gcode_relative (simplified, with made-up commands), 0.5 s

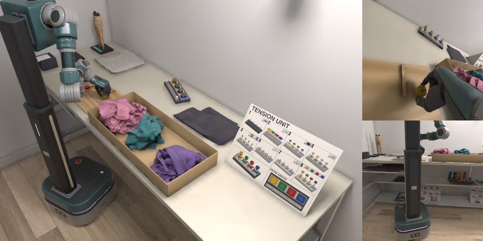R 235 -156 840, -1 0 -100, 56 -83 -1, 14, tips 15 27 124, 15 68 125, 6 44 65, -10 40 58, -21 40 53. Base. Camera -909 -1329 1827, 70 39 -60, 49 -87 0

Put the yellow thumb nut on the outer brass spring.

G91 G1 X69.2 Y-55.0 Z40.3 A0.2 B0.0 C8.6 S0.0
M100 (middle) 0.0 1.2 -1.9
M100 (ring) -0.3 0.8 -1.1
M100 (little) -0.1 0.5 -1.1
